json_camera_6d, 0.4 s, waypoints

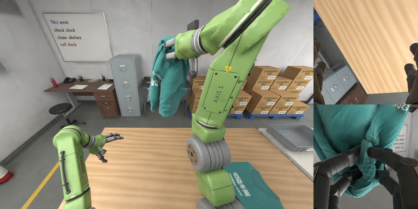R 61 -199 399, -33 -28 90, -94 19 -28, 3, tips 19 -10 145, 18 8 143, -18 9 144, -18 -10 145. L -266 254 620, 34 49 80, -53 80 -27, 126, tips 18 74 147, 18 -74 147, -18 -74 147, -18 74 147. Base. Head 0 33. Camera 1664, 0 -84 -55
{"right": {"position": [0.061, -0.199, 0.399], "rotation": [0.090, 0.942, 0.325, -0.940, 0.188, -0.284], "gripper": 0.003, "thumb": [0.019, -0.010, 0.145], "index": [0.018, 0.008, 0.143], "middle": [-0.018, 0.009, 0.144], "ring": [-0.018, -0.010, 0.145]}, "left": {"position": [-0.266, 0.254, 0.620], "rotation": [0.777, 0.338, -0.532, -0.533, 0.803, -0.268], "gripper": 0.126, "thumb": [0.018, 0.074, 0.147], "index": [0.018, -0.074, 0.147], "middle": [-0.018, -0.074, 0.147], "ring": [-0.018, 0.074, 0.147]}, "base": [0.000, 0.000, 0.000], "head": [0.000, 0.575]}

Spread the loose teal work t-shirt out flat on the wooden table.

{"right": {"position": [0.061, -0.186, 0.408], "rotation": [0.090, 0.942, 0.324, -0.940, 0.188, -0.284], "gripper": 0.000, "thumb": [0.019, 0.012, 0.132], "index": [0.018, -0.022, 0.125], "middle": [-0.018, -0.022, 0.125], "ring": [-0.018, 0.023, 0.124]}, "left": {"position": [-0.262, 0.232, 0.610], "rotation": [0.580, 0.526, -0.622, -0.693, 0.720, -0.036], "gripper": 0.126, "thumb": [0.018, 0.074, 0.147], "index": [0.018, -0.074, 0.147], "middle": [-0.018, -0.074, 0.147], "ring": [-0.018, 0.074, 0.147]}, "base": [0.000, 0.000, 0.000], "head": [0.000, 0.576]}
